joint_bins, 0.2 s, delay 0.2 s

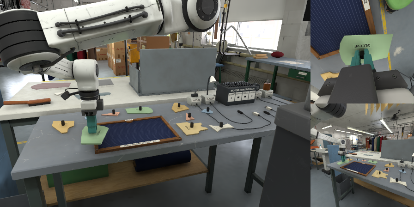R joints -100 81 113 112 -72 -73 86, 588 251 938, 0 1 -100, -98 21 0, 14. Torso joints 547. Base. Camera -170 281 1295, 88 -33 -33, -35 -94 1

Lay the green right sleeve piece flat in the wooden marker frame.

142 130 138 136 136 136 182 0 128 128 128 128
